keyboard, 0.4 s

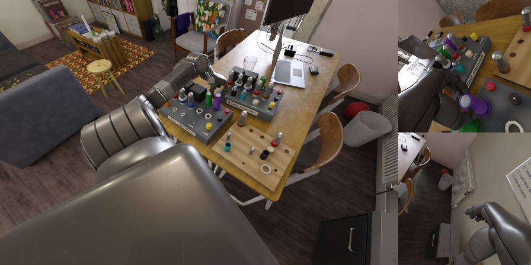R 597 117 32, 0 100 0, 85 0 53, 96, tips 15 -12 123, 21 106 124, 4 106 125, -13 107 122, -28 104 102. L 93 550 623, 0 100 0, -93 0 -37, 27, tips 15 -26 124, 23 -69 125, 6 -68 125, -10 -43 56, -22 -42 51. Base. Head 58 54. Camera 1452, 0 82 58, 100 0 0

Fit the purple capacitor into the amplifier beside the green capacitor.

L> f2 w1 x15
